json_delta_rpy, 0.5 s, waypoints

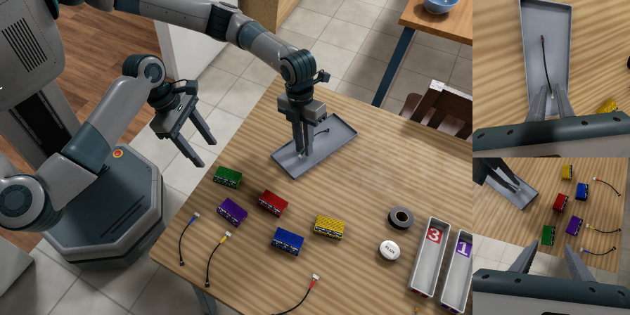R 593 162 122, 44 13 -89, 29 -96 0, 64. L 761 390 27, 29 -10 -95, 95 -10 30, 22. Camera 991 -184 866, -36 43 -83, 78 63 -2

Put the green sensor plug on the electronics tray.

{"right": {"position": {"x": 0.0, "y": -0.1, "z": 0.3}}, "left": {"position": {"x": -5.6, "y": 1.2, "z": 18.6}}}
